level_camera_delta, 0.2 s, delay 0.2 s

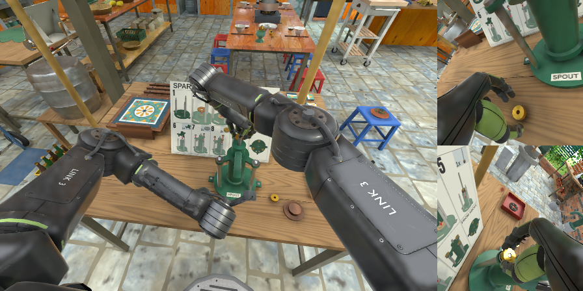R 69 436 446, 0 100 -1, 98 0 -18, 17, tips 14 31 124, 25 60 125, 10 67 126, -10 43 56, -22 42 51. L -39 586 250, 1 100 1, 48 1 -88, 46, tips 15 -16 125, 24 -77 126, 6 -77 126, -10 -40 66, -22 -39 59. Base. Camera 630, 0 74 67, 100 0 0

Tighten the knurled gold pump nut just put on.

R496497499500499501494t500499500i500501500m500501500r500500500l501499500 L500500500500500500499t500500500i500500500r500500500l500500500 B500500500
